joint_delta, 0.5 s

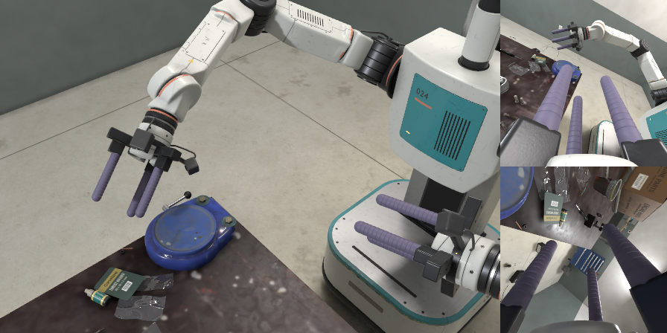R joints 123 41 60 80 95 34 26, 867 -187 154, 77 38 -51, -24 92 32, 83. L joints 122 62 74 88 154 70 -52, 646 188 277, 17 -97 -18, -79 -25 57, 53. Torso joints 394. Camera 1077 429 810, -47 -57 -68, -77 64 0

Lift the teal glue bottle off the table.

R399349505285548551540495 L425413573385466624522494
